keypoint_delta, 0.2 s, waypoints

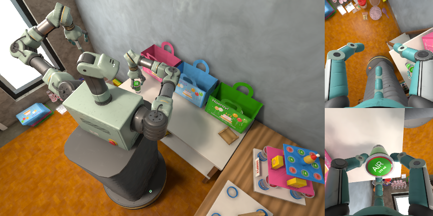R -188 926 847, 0 100 0, -99 0 -17, 52, tips 0 -33 146, 30 18 146, -29 17 146. L -509 660 936, -6 95 30, 65 -19 74, 71, tips 0 44 146, 38 -22 147, -38 -22 146. Base. Camera 1033, 0 82 57, 100 0 0

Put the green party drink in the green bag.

R550450482487501497515501503t500506498i493495498m506496498 L501500499502498505497500497t500500500i500500500m500500500 B500500500
